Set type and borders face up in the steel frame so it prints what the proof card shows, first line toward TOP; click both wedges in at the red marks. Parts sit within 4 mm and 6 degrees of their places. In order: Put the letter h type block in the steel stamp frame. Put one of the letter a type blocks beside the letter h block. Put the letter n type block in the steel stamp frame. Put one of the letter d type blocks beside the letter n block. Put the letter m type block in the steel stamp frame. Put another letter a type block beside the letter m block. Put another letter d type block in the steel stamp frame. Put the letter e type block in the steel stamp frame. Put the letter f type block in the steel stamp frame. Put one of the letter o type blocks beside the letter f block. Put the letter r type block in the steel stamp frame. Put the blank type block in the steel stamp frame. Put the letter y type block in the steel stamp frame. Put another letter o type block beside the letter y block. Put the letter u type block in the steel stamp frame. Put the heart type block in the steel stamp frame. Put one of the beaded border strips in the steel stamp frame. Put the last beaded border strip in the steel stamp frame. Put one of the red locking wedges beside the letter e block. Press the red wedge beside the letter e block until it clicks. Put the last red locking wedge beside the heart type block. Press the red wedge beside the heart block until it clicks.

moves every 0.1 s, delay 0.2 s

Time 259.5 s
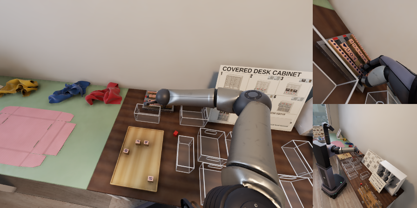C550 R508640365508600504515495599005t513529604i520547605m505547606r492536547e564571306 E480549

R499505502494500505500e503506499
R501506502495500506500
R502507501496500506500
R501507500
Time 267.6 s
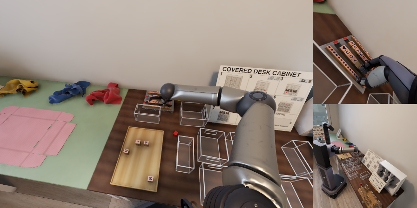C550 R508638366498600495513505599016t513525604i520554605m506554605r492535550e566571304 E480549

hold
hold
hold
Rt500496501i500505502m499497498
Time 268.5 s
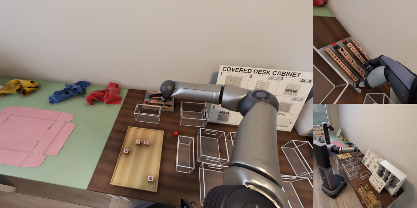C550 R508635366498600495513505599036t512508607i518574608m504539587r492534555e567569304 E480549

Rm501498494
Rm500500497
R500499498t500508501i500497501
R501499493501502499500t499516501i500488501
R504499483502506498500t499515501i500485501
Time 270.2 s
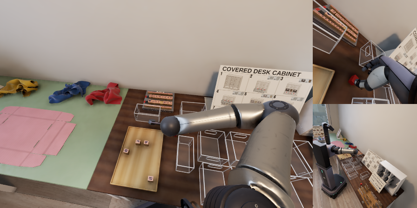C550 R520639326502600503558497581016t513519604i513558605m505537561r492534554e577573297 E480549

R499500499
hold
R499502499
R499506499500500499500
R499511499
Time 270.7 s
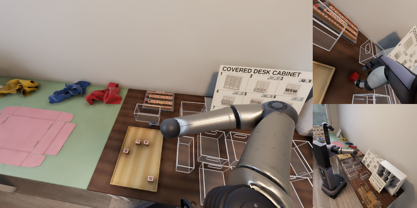C550 R520640325502600503559497581019t513517605i513562605m505537562r492534556e577573297 E480549

R499515499
R499516499
R499514499
R499510500
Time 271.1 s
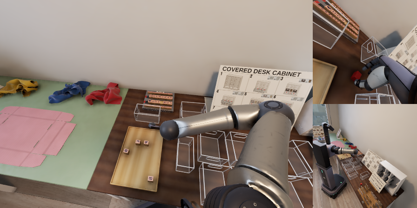C550 R520643325503600503559496581019t513517605i513562605m505537562r492534556e576574298 E480549

hold
hold
hold
hold
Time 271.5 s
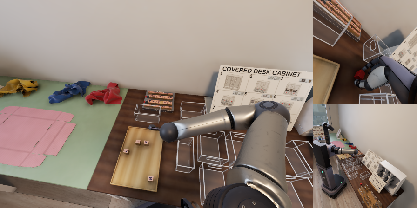C550 R520647325503600503559496581019t513517605i513562605m505537562r492534556e575575299 E480549

Rt500505500i500496500
Rt500506500
Rt500506500i500495500
Rt500505500i500495500
Rt500504500i500495500
Rt500504500i500495500
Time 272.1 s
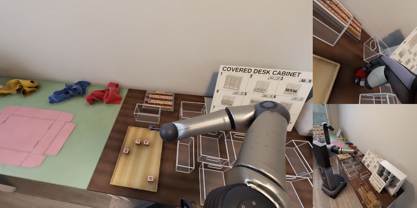C550 R520647325503600503559496581013t513522605i513558605m505537562r492534556e575575299 E480549

Rt500503499i500497499
Rt500509497i501492497m500500498r500500498
Rt501514495i502487495m500500497
Rt501514495i502487496r500500497
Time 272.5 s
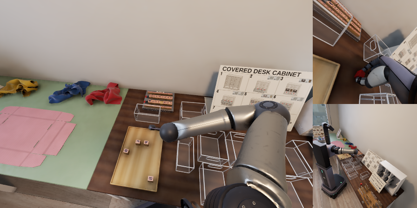C550 R520647325503600503559496581009t513524605i513556606m505537562r492534556e575575299 E480549

R500498499m500500497
R500490499m500500497r500500498
R500478499t501513496i502487496r500500498
R499462499m500500497r500500498e511492492
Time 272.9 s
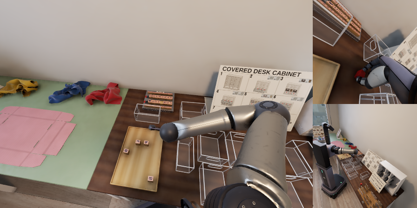C550 R520647325503600503559496581008t513526604i513555605m506537559r492534553e575575299 E480549

R499449500
R497443502500499500500m500500498r500500498
R495446507500498500500m500500498r500500498
R487460518500495500500
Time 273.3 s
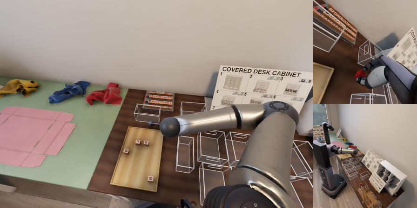C550 R520635325502600503559496581008t513526604i513555605m506537555r492534551e577573297 E480549

R479476532500493500500m500501498r500501498
R470489548500490500500
R462496560500487500500
R458499567501486500500
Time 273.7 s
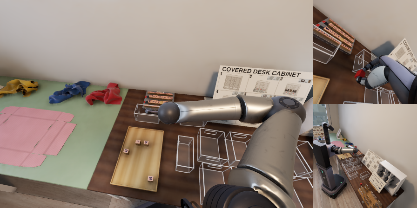C550 R516623331502600503555497584008t513526604i513555605m506537553r492534548e577568297 E480549

R456499569501485500500r500501499e458499525
R455500570501485500500
R455500571501484500500
R455501571501484500500
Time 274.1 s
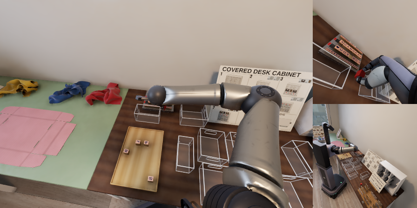C550 R504623352502600503542497591008t513526604i513555605m506538553r492535547e566565304 E480549

R456504570501484501500
R459514565501485501500
R464526558501487501500
R472538543502490500500
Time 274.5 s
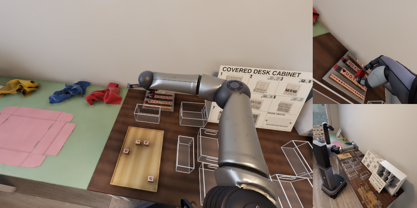C550 R490624375501600502526498597008t513526604i513555605m506538553r492536547e550566311 E480549

R481545529502493500500e463533503
R490541515
R496532506
R499518501
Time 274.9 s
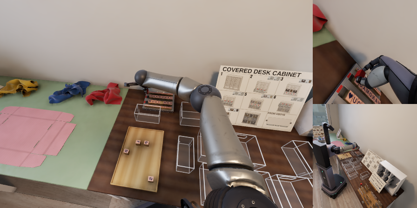C550 R482635388501600503515497599008t513526604i513555605m506538553r492536547e534573314 E480549

R499509499
hold
hold
hold
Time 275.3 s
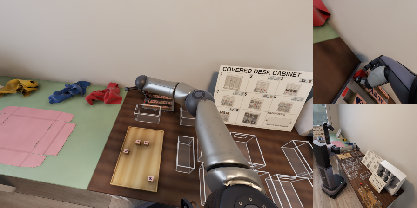C550 R481641390501600503514497599008t513526604i513555605m506538553r492536547e530578314 E480549

hold
R501499499
R503500498500501500500
R504501497500501499500
R505502497
R506501497
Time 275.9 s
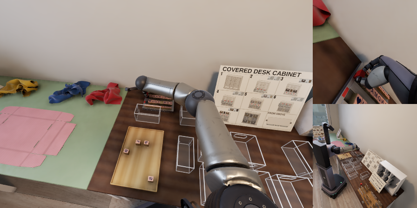C550 R481642390501600503514496599008t513526604i513555605m506538553r492536547e531578314 E480549

R506502497
R504503498
R502504499
R499506499
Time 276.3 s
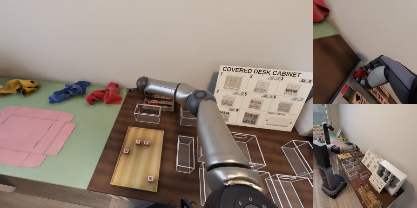C550 R483642389502600503515496599008t513526604i513555605m506538553r492536547e532578314 E480549

R499505499
hold
hold
R500500499
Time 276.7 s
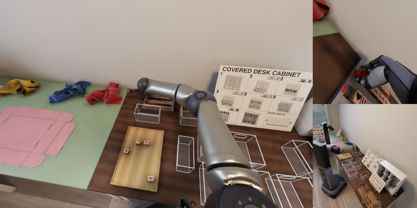C550 R483644389502600503515496599008t513526604i513555605m506538553r492536547e532579314 E480549

hold
hold
Rt501510497i502490497
R500498499500501501500t500503499i500497499
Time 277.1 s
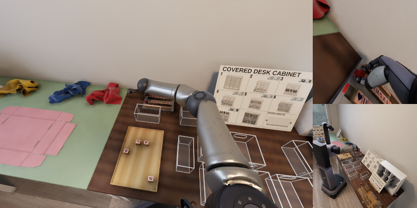C550 R483645389502600503515496599008t513526604i513555605m506538553r492536547e532579314 E480549

R500497499t500499500i500501500
R499496499t500498500i500502500
R499494499t500497500i500503500
R499491499501500500500t500498500i500502500
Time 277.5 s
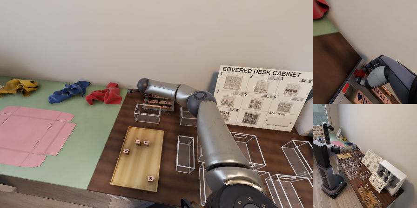C550 R484645389501600503516497599010t513524604i513556605m506538553r492536547e532579314 E480549

R499488499503500500500
R499487501506500499500t500498500m500499504r500499503
R500489504509500499500t500498500m500498506r500498505
R501492508511500498500t500498500m500499507r500498507
